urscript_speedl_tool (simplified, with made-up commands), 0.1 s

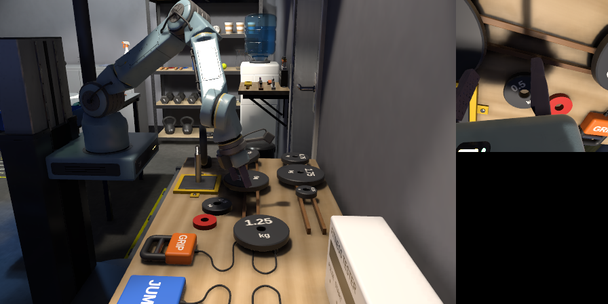R 43 352 837, 34 94 1, 39 -14 -91, 68. Base. Camera 424, 0 31 95, 100 1 0

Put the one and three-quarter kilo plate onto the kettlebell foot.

speedl(in_tool([0.136, -0.038, 0.041, -0.14, 0.05, 0.70]), a=5)
rq_move(14)
set_base([0.000, 0.000, 0.00])
